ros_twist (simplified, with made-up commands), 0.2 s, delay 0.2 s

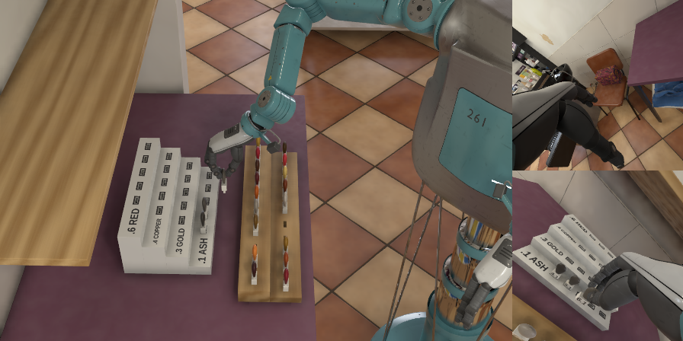R 392 -491 147, 5 -5 -100, 71 -70 7, 5, tips 15 38 124, 24 57 126, 6 58 125. L 373 169 270, 0 0 -100, -100 0 0, 96, tips 15 12 123, 21 -106 124, 4 -106 125. Base. Camera 1169 433 1247, -51 -54 -67, -72 69 0

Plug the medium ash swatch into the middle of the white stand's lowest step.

right_twist: {linear: {x: 0.029, y: -0.059, z: -0.049}, angular: {x: -0.01, y: -0.01, z: 0.00}}
right_gripper: {position: 0.000}
right_thumb: {thumb_x: 0.000, thumb_y: 0.000, thumb_z: 0.000}
right_index: {index_x: 0.000, index_y: 0.000, index_z: 0.000}
right_middle: {middle_x: 0.000, middle_y: 0.000, middle_z: 0.000}
left_twist: {linear: {x: 0.000, y: 0.000, z: 0.000}, angular: {x: 0.00, y: 0.00, z: 0.00}}
left_gripper: {position: 0.096}
left_thumb: {thumb_x: 0.000, thumb_y: 0.000, thumb_z: 0.000}
left_index: {index_x: 0.000, index_y: 0.000, index_z: 0.000}
left_middle: {middle_x: 0.000, middle_y: 0.000, middle_z: 0.000}
cmd_vel: {linear: {x: 0.000, y: 0.000}, angular: {z: 0.00}}
